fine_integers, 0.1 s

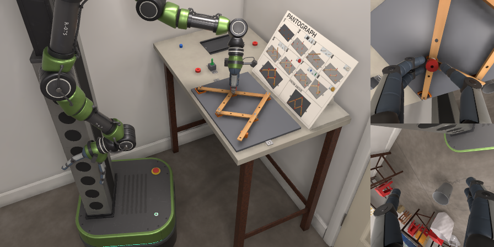R -81 -238 718, -52 -11 -85, 85 -6 -52, 126, tips 0 -75 146, 12 74 147, -12 74 147. L 525 53 855, -1 1 -100, -20 -98 -1, 30, tips 0 24 146, 12 -23 146, -12 -23 147. Base. Camera 290 -1223 1869, 2 73 -69, 100 -6 -4
-8121,-23793,71792,-19798,-19256,6768,12610,0,-7485,14559,1151,7364,14674,-1151,7364,14673,52498,5284,85522,-31174,3085,113,3013,0,2429,14569,1152,-2268,14638,-1151,-2319,14691,0,0,0

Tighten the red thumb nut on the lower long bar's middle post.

-8092,-23827,71782,-19811,-19263,6774,12610,0,-7483,14560,1151,7360,14675,-1151,7360,14675,52496,5243,85553,-30904,-5508,26,3039,0,2436,14565,1151,-2253,14641,-1152,-2381,14685,-4,8,0
